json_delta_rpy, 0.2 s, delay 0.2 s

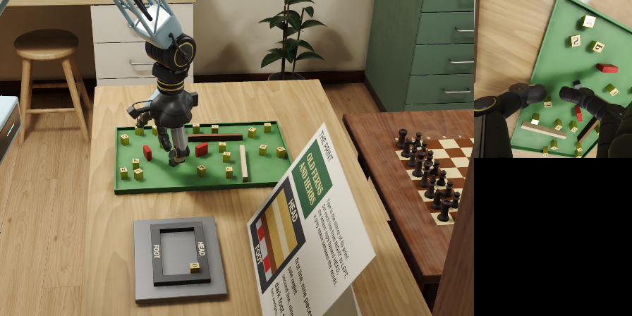R 524 207 87, -3 5 -100, -46 89 6, 18, tips 0 -22 158, 30 125 157, 0 19 160, -30 125 157. Camera 698 -1245 1030, -1 84 -55, 100 3 3

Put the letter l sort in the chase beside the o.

{"arm": {"position": {"x": -12.5, "y": 50.7, "z": -6.2}, "rotation": {"roll": 0.0, "pitch": 0.2, "yaw": 16.1}}}
